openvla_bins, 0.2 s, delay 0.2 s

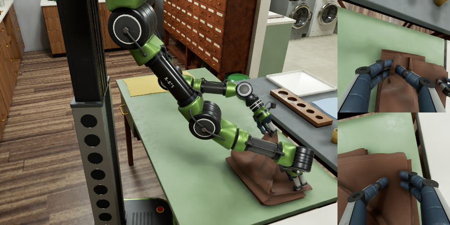R 502 276 1145, 37 71 60, 27 54 -80, 24, tips 0 -21 145, 12 20 147, -12 20 147. L 466 99 1320, 46 79 42, 35 27 -90, 1, tips 0 9 142, 12 -8 145, -12 -10 145. Base. Camera 1687, 0 -85 -52

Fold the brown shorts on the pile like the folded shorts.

128 128 128 128 128 128 58 128 128 128 128 128 128 128 128 128 128 131 135 122 128 132 0 128 128 128 128 128 128 128 128 128 128 128 128
